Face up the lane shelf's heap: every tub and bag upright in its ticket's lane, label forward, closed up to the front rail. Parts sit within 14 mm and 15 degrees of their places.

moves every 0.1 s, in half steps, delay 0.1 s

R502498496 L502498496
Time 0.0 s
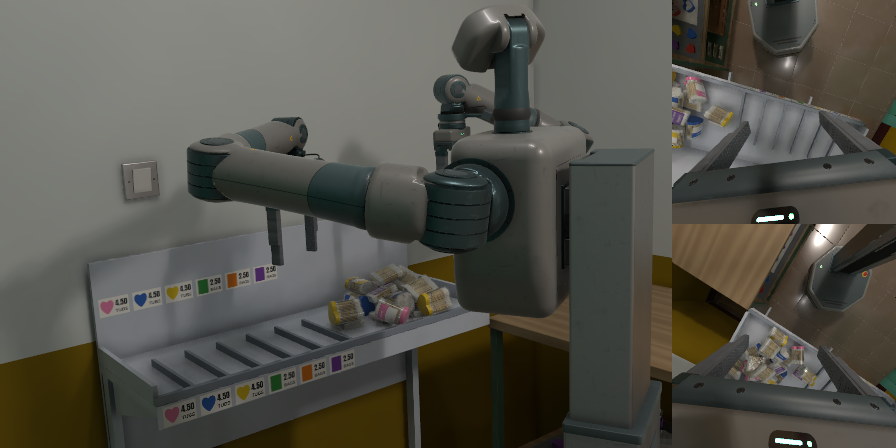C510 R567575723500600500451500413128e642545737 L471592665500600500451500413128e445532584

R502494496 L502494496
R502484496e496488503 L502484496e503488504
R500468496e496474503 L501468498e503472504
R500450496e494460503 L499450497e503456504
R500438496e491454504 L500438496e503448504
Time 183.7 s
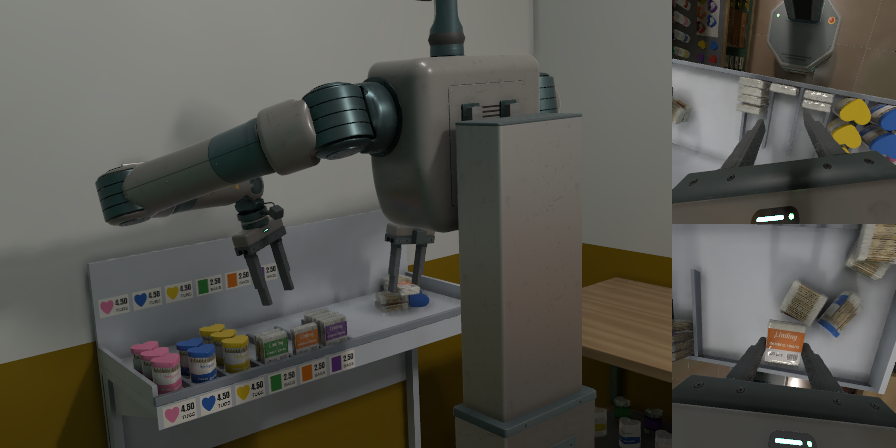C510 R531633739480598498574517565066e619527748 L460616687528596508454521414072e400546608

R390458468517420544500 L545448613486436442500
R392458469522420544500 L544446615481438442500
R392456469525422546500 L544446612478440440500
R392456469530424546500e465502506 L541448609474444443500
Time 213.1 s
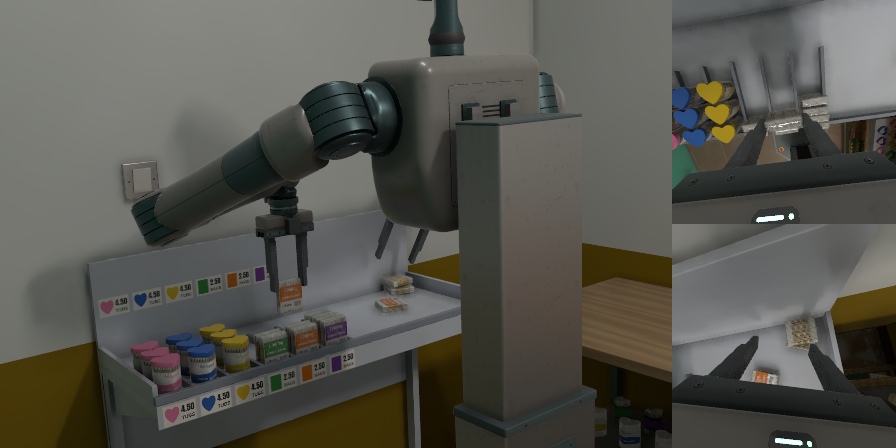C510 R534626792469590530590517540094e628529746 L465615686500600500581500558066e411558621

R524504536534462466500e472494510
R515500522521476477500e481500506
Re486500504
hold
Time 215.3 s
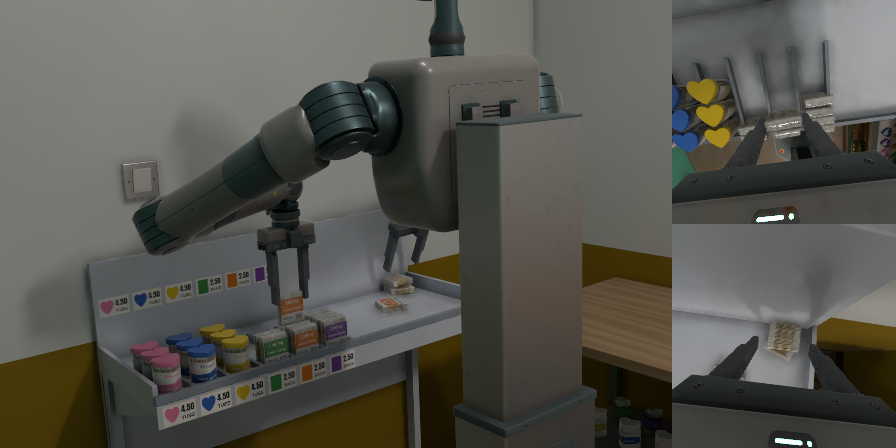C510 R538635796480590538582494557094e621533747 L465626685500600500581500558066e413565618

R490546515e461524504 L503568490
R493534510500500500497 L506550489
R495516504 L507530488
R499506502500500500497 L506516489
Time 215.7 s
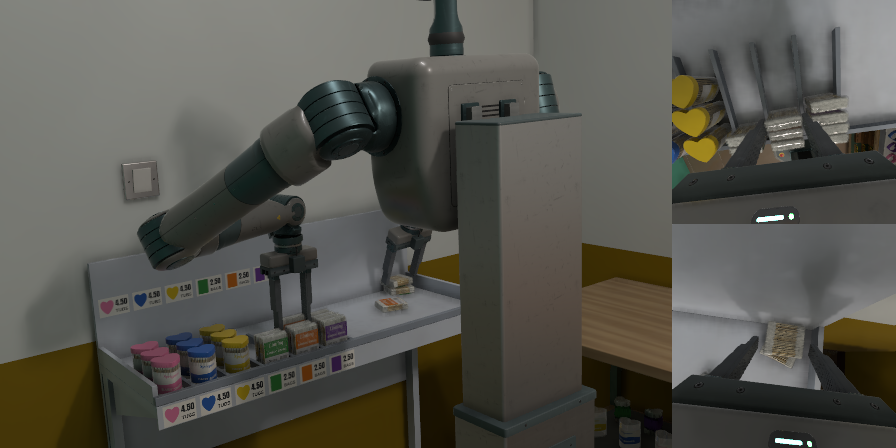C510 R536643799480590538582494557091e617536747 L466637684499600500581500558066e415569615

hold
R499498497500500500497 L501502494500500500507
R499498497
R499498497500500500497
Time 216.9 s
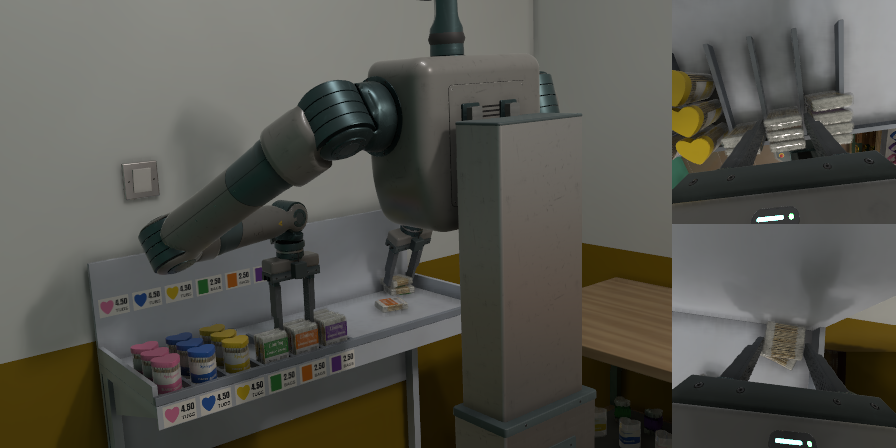C510 R536644799480590538582495557075e617536747 L466639683499600501581500558073e415570615

R500494496 L499490497
R500488496 L499476497
R501476494 L499454497
R500460491 L501436498503500499500
R497444480498500504500 L503426506508506493500
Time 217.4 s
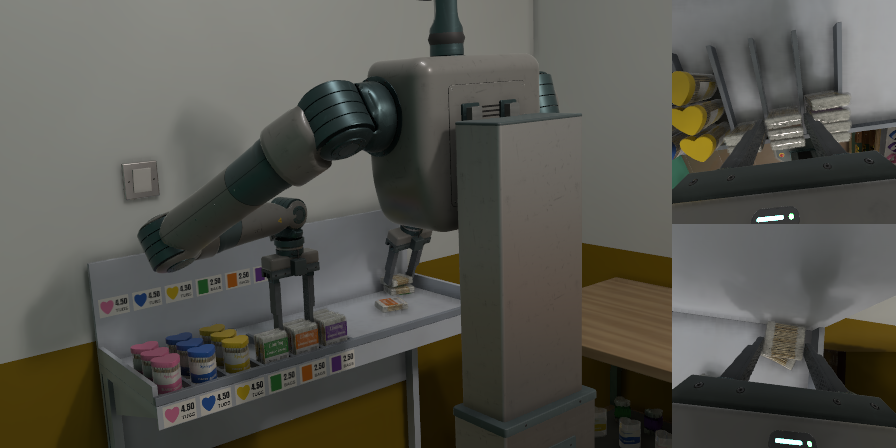C510 R536642799480590538582495557075e618535747 L466635683499600501581500558073e414568615

R490432467494500506500 L505424516517514486500
R472434439482502516500e525466500 L509440530529528475500
R448442412472502526500e522478498 L511456542540538467500
R428454386460504535500e517486498 L513470548550544463500
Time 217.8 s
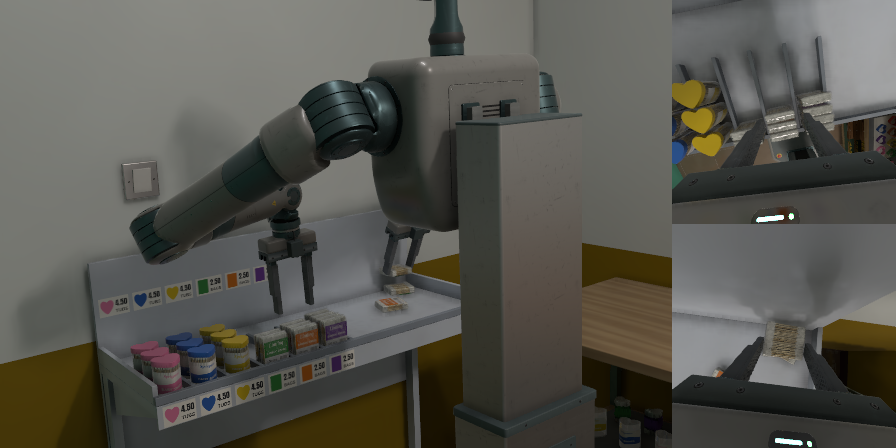C510 R534632794476591533583501556075e623530747 L468624686508599510586488550073e409564610

R413460371453504540500 L513474552555546462500
R408464364448506542500 L513474555561546463500
R407464361446504541500 L515474556565544465500
R406464358444504540500 L515472556567542468500
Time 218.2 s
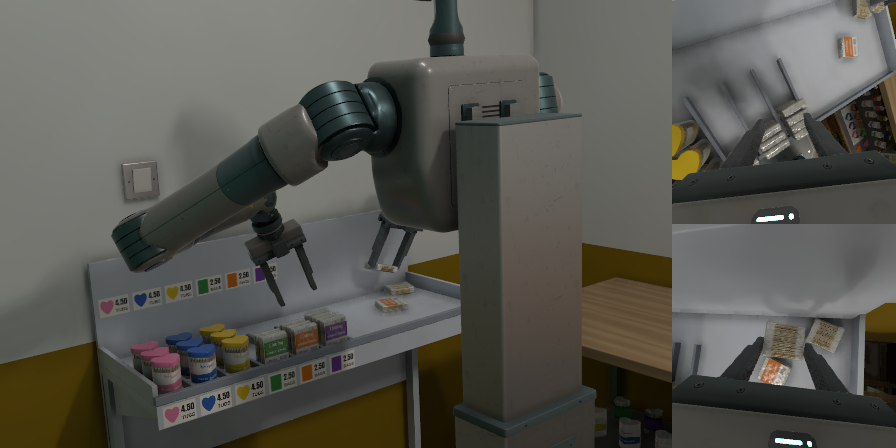C510 R521627774457590511580532550075e625531746 L470620695533588533589459519073e406566596

R408464359443502537500e488532498 L512472554571538470513
R408462364442502535500 L511470551573534474500
R412464368443502533500 L507470549572530476500
R416464370443500530500 L508470548573526478500
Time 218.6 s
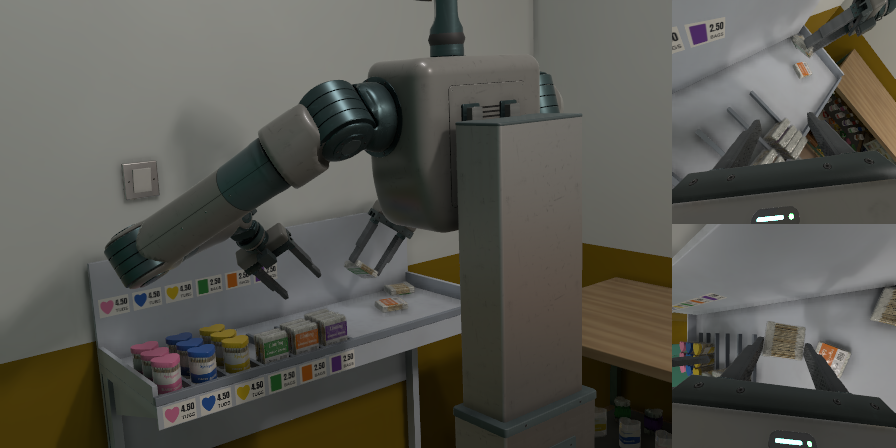C510 R506621752440579486572561534075e624536746 L472616703556564553581445481086e408572586

R419462372444498529500 L506468549574522481500e572600476
R428464386448498524500 L505470541568516484500e588610484
R441470404457498520500 L503474531558512486500
R460478435470498513500 L504482518539508491500
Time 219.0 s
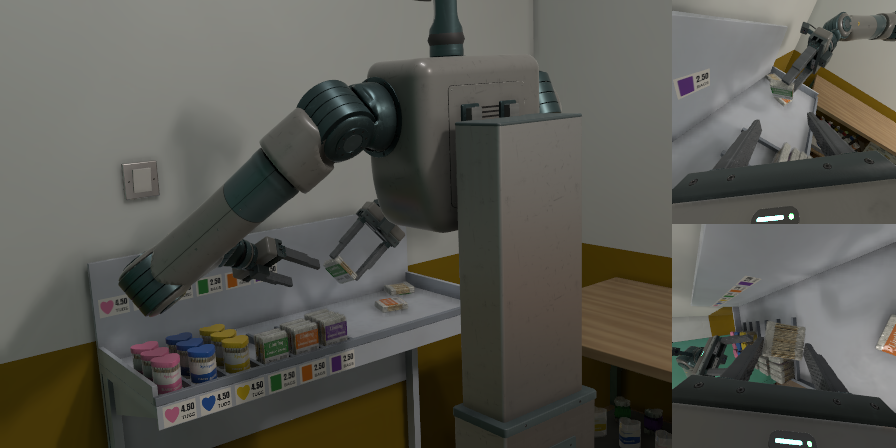C510 R493616732430562464562578513075e620546744 L473611711568535564571450451086e419587583

R479488463 L502490508523504495500
hold
hold
R500498496499500502500
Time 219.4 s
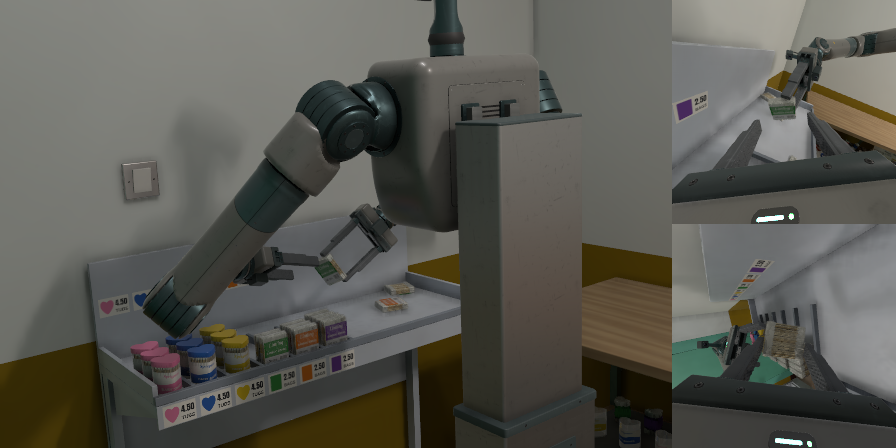C510 R490614726428555458558581506075e619550743 L473610713571524566569455443086e423591583

hold
hold
hold
hold
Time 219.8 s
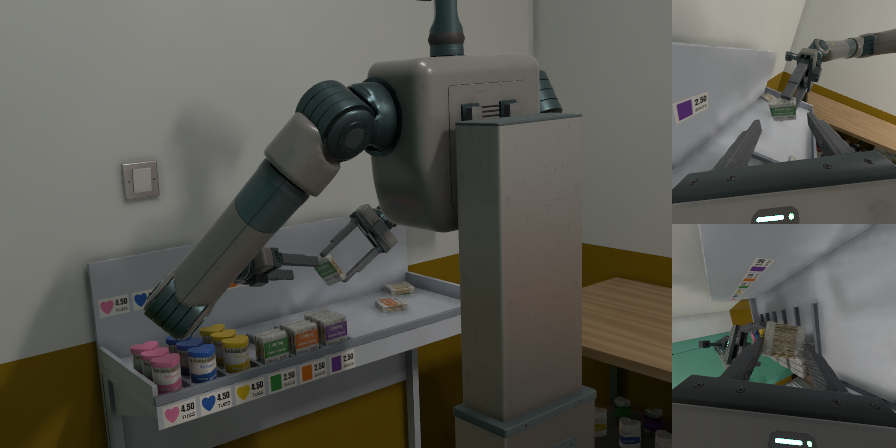C510 R489614726427554457558582505075e619550743 L473610713571524566569455443086e423591583

hold
R503498499 L503498499
L504498500
hold
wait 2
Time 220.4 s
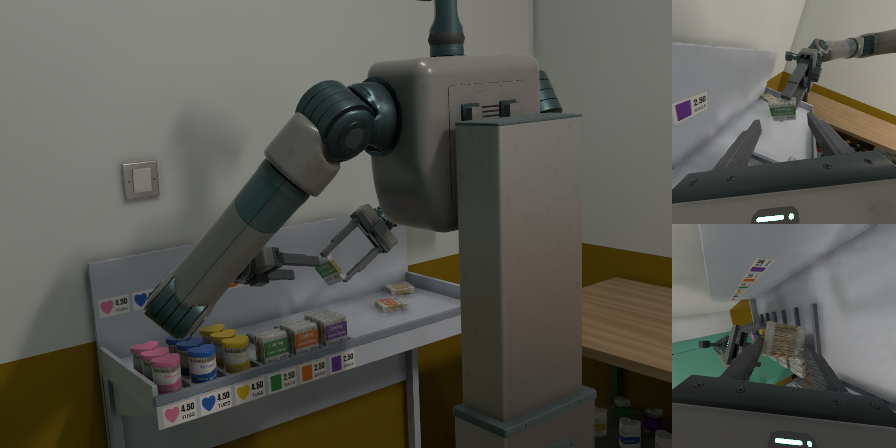C510 R490614726427554457558582505075e619550743 L473610713571524566569455443086e424591583

hold
R501500498507498504500 L504492502494502511500
R502500496514494508500 L508486507490506522500
R504500497526488514500 L516474513483510541500
R504500497532484520500 L520468518476514553500
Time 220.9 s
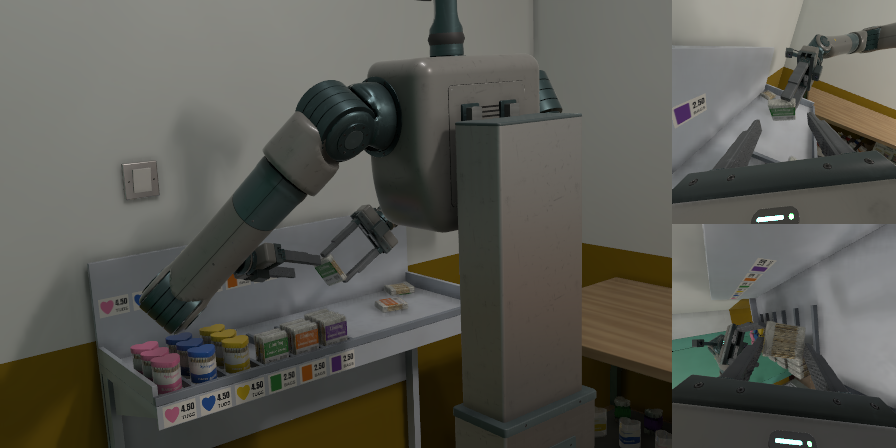C510 R490614726427554459555583512075e620550742 L475608714570533563571459443086e419586587

R504500497532484520500 L520460522470518563500
R504502497527488517500 L519458524467522569500
R503500499519492511500 L517456523465524568500
L514456521465524565500
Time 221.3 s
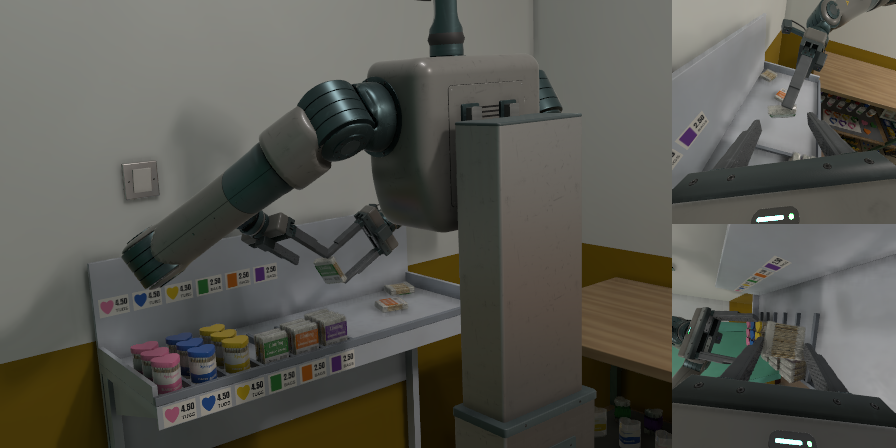C510 R490615726424553462545585529075e622552741 L478602718559566547576475440086e410568607

R502498496504498502500 L512460516469520556500
L509468512475516546500
L513494509485512528500
L518518510492506514492
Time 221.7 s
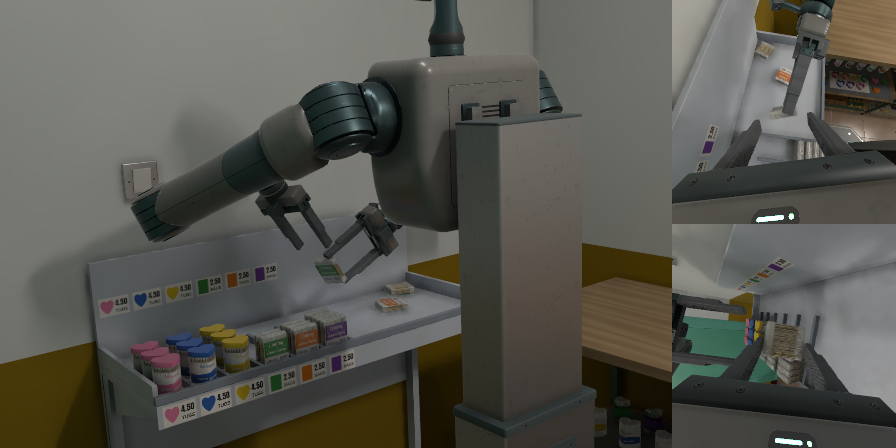C510 R490615726424553462544584531075e622552741 L480597721542585531575487435086e412553626

L523544512
L526552514
L525554516500500500500
L525550513
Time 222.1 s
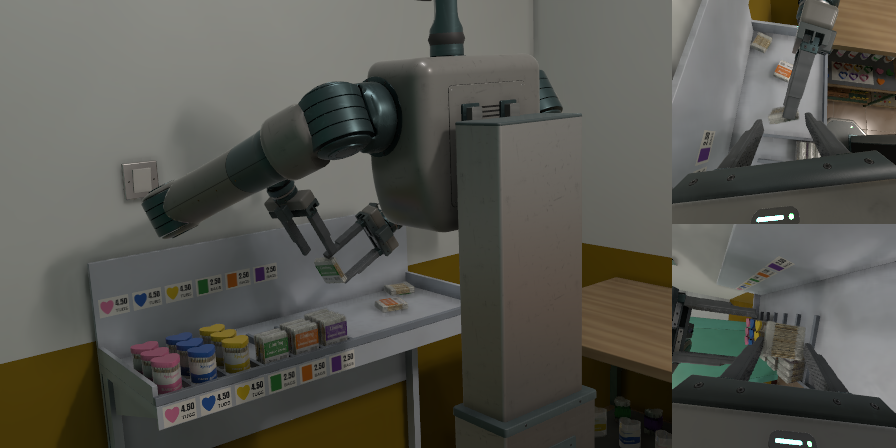C510 R490615726424553462544584531075e622552741 L484605724540587529575487435078e416557630

L521542511
L516534509
L511520504
L504510500500500500486
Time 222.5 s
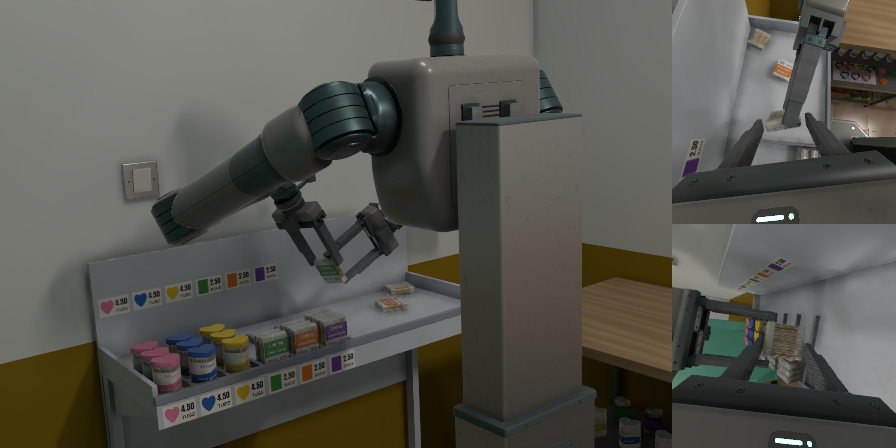C510 R491615726424553462544584531075e622552741 L487611726540587529575487435078e419560632

L501502498
hold
hold
R499496497500500500516
hold
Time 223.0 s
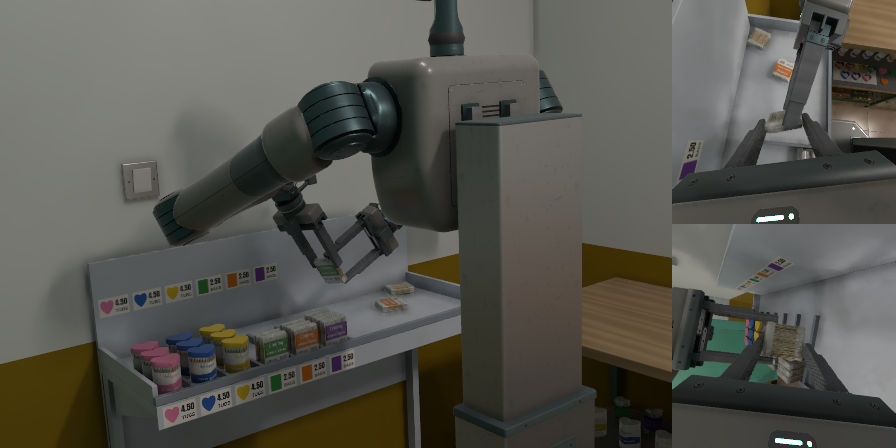C510 R491615726424553462544584531075e622552741 L487612726540587529575487435066e419560632

hold
hold
R502498496
R516488504
R534478514
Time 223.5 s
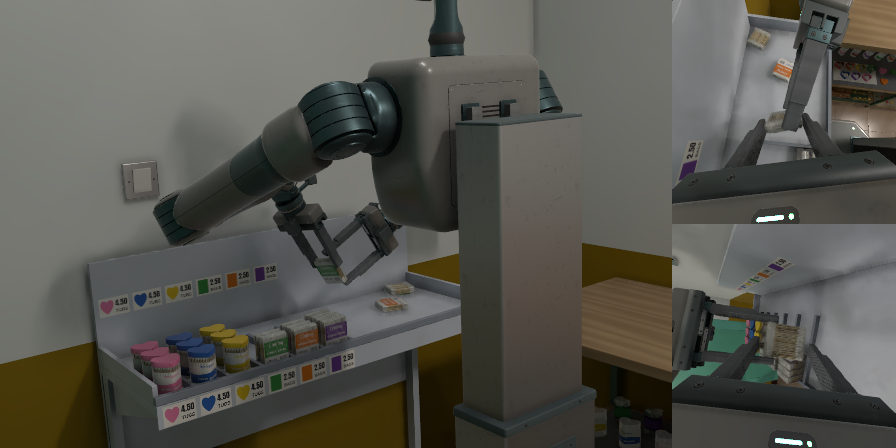C510 R491614726424553462544585531091e623552741 L487612726540587529575487435066e419560632

R557466529503500495500
R574464540504502489500 L498496495500498500500
R581484551508504473500 L489498483495490502500
R580514557513508455503 L474500463487478502500
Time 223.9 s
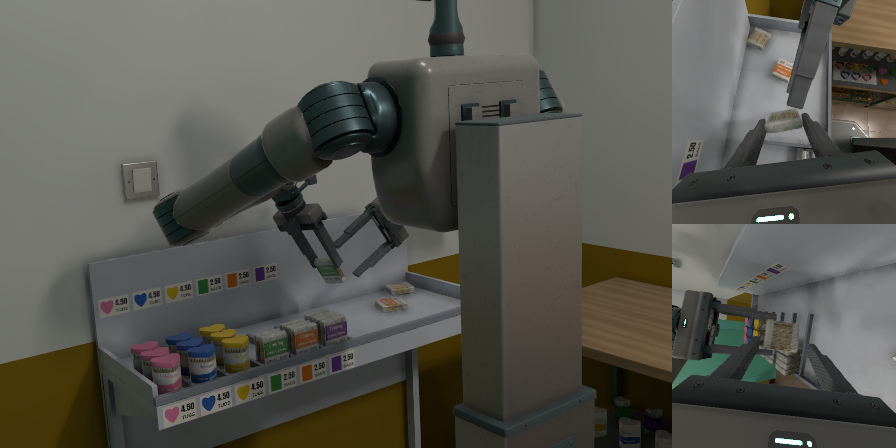C510 R501610732427558464549581532091e631545741 L487612726540587529575487436066e419560632

R575544563517510439500 L452502438476460503500
R569562569521512427500 L435504415466446504500
R567570573526514423500e425438537 L423506399460434506500
R570572577530516420500e410448535 L419506390459428508500
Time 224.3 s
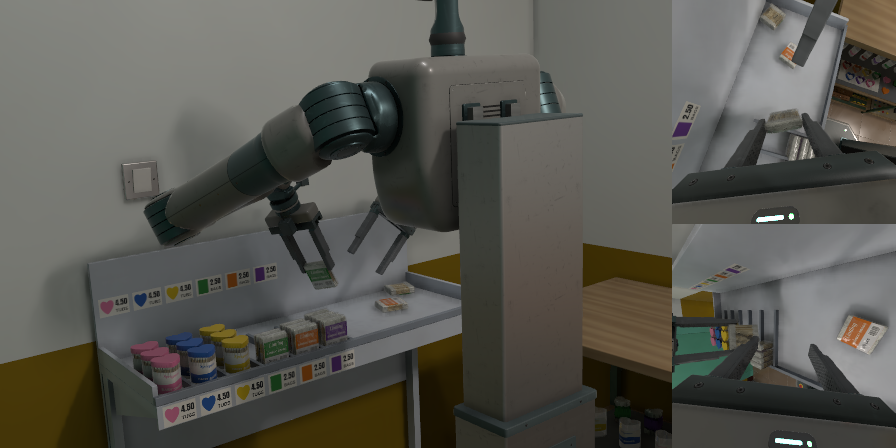C510 R513619743450583474575556535094e626535745 L478612715531592524589480460066e414559625

R573570576531518421500e399462531 L416506386460426510500
R572566573531518426500e397474526 L417504384462424511500
R563554564528516436500 L416504386466422513500
R550540550523514449500 L416504386468422517500
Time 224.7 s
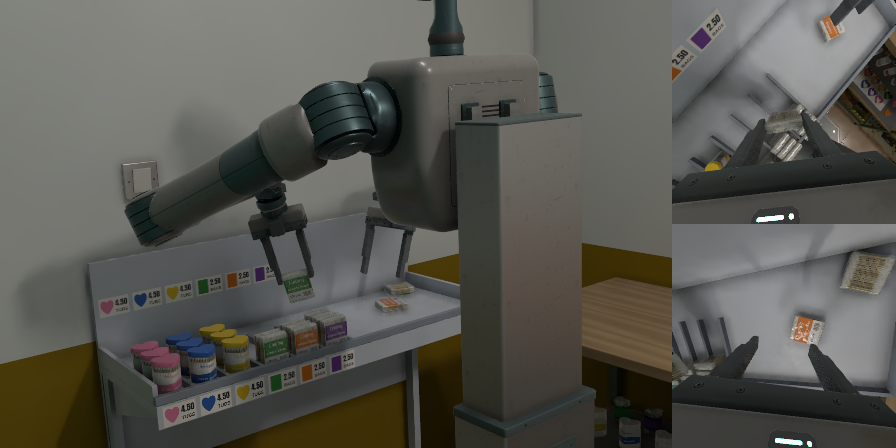C510 R524630755486599492593516533094e612529750 L465614697518597514598481504066e408556616

R531524531515508467500 L418504387470422518500
L420504391473424520500
L432502406479434518500
L447500426483448514500
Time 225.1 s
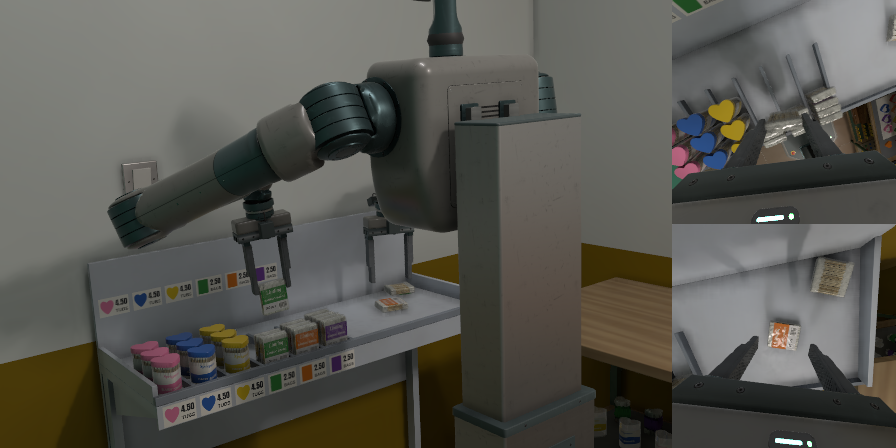C510 R528633760500600499595500530094e605529751 L452614680504600504589494546066e403555606

L468500453490468510500
L484500475
hold
hold
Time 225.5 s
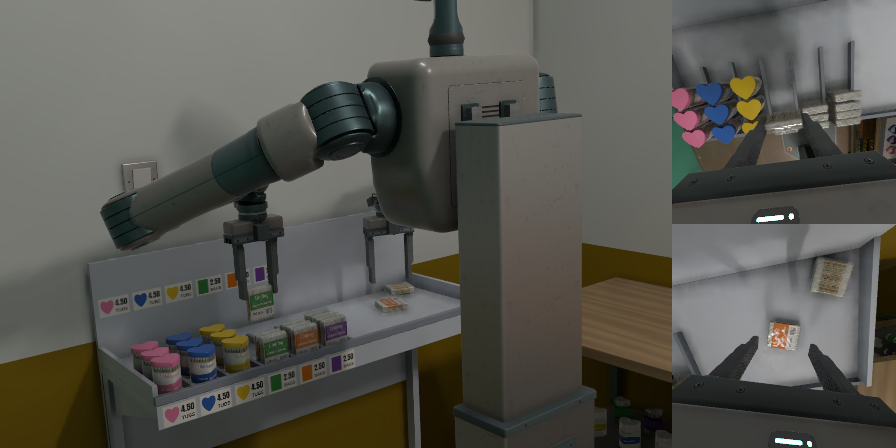C510 R528633760500600500595500530094e605529751 L448615674500600500581500558066e402555603

hold
hold
R502514496502500501500 L503518495
R501532498502502501500 L503542495
R501558498 L504574493
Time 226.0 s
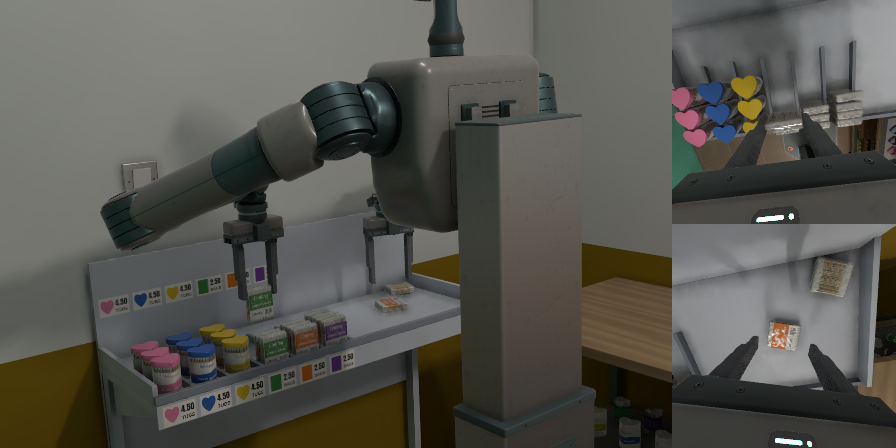C510 R528634760500600500595500530094e605530750 L448616674499600500581500558066e403556603

R501572498 L504594493502500501500
R501576498 L504598493
R499568497 L502590492
R499552497 L505568491
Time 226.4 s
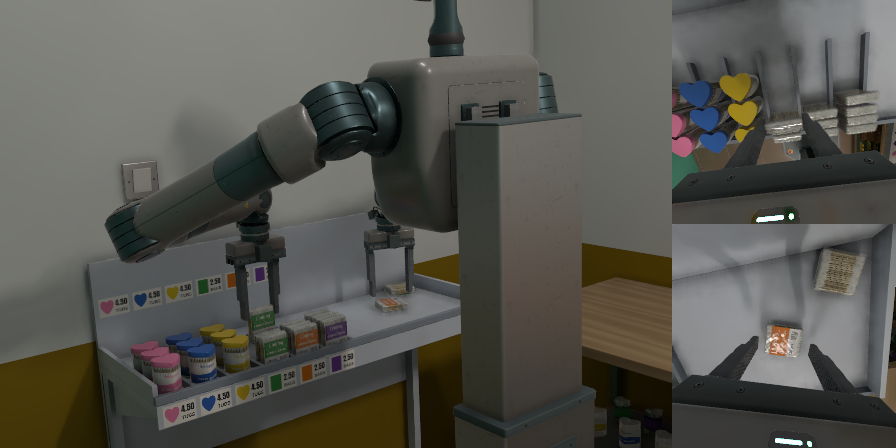C510 R528645760500600500596500529094e602537749 L448630673499600500581501558066e405563600

R501536498502500501497 L506548489
R502520496 L508530489
R501508498502500501497 L507516490
L504508493
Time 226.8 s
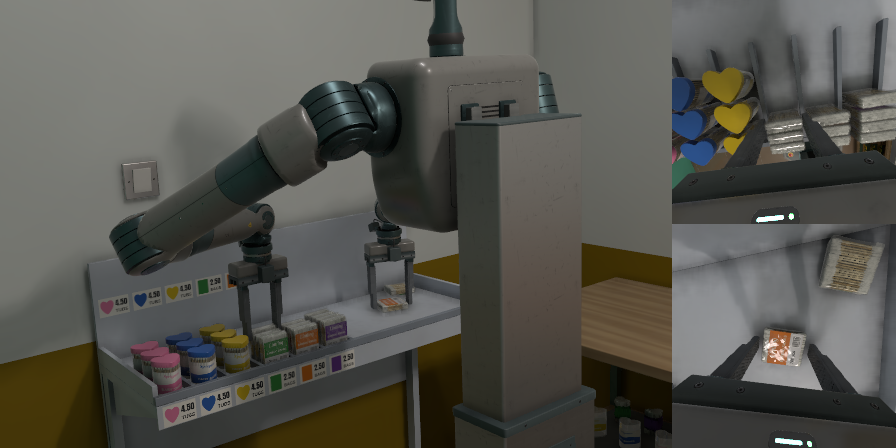C510 R528651760500600500596500529087e601540749 L449639672499600501581500558066e407566598

R501500498500500500497 L503502495500498500507
hold
R501498498500500500497
hold
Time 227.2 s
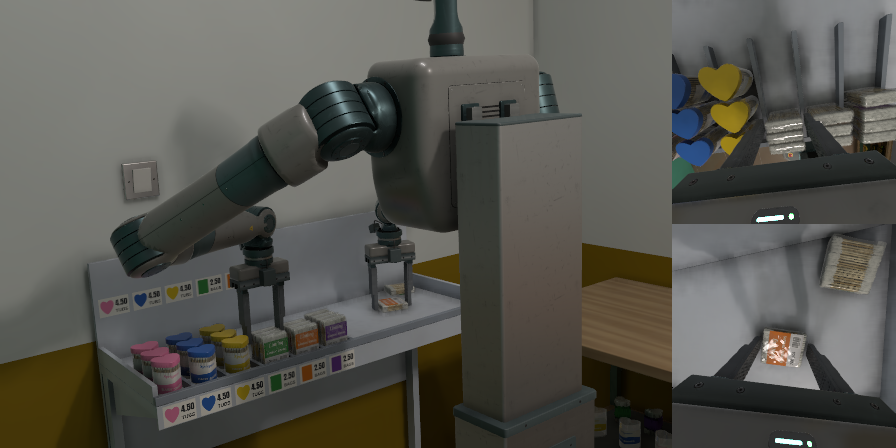C510 R528652760500600500596500529081e601540749 L449639672499600501581500559073e407567598

R501496498500500500497
hold
R501498498500500500497
hold
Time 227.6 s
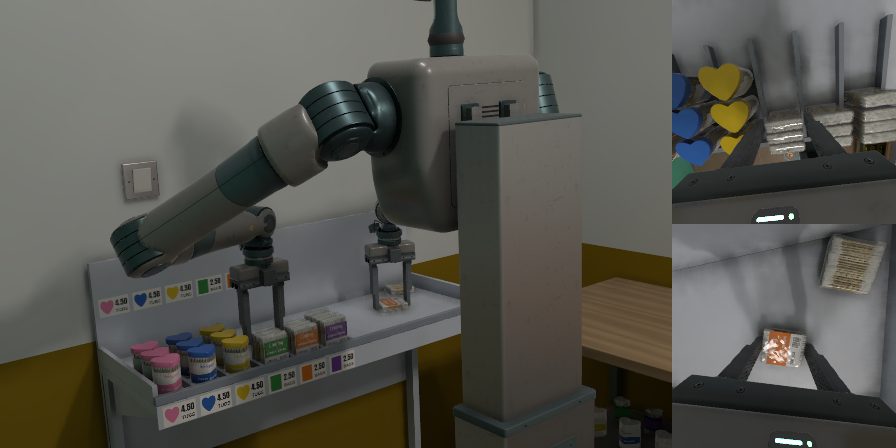C510 R528651760500600500596500529075e601540749 L450639672499600501581500559073e407567598

R499498497500500500497
Re490496501
R501498498500500500497 L501496498
R501494498 L501488498
